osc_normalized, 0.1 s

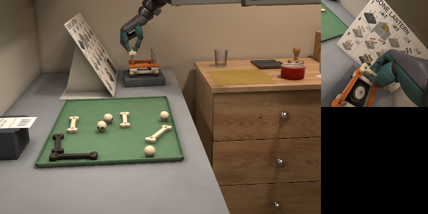R 849 -207 137, 0 0 -100, 84 54 0, 9, tips 15 35 122, 24 60 122, 6 59 123, -8 28 65, -17 31 57. Base. Camera 110 1231 431, 38 -87 -31, -92 -39 -2

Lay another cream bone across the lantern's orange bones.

[0.001, 0.000, -0.069, 0.000, 0.000, 0.000, 1.00, -0.004, -0.016, 0.007, 0.006, 0.003, 0.006, 0.003, 0.015, 0.007, 0.000, 0.000, 0.000, 0.000, 0.000, 0.000, 0.000, 0.000, 0.000]
